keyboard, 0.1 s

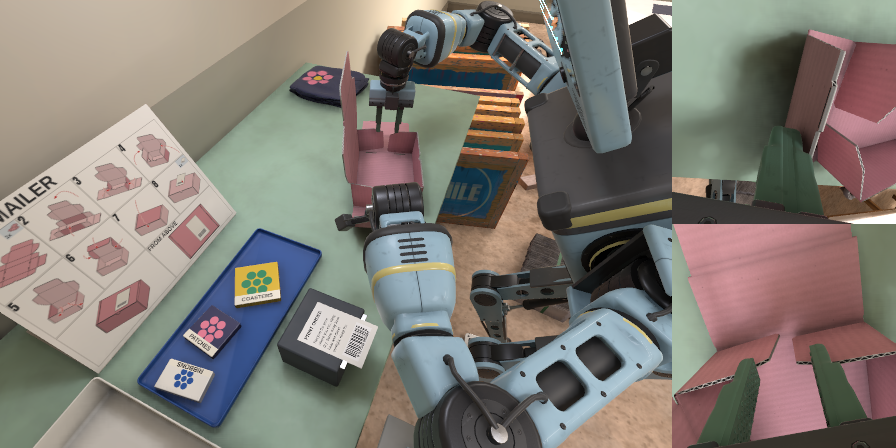R 132 558 840, -1 100 -1, 100 1 -9, 39. L 97 564 487, 5 84 54, 9 -54 84, 0. Base. Camera 641, -1 75 66, 100 2 0

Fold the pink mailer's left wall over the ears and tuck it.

L> r13 s2 k4 j1
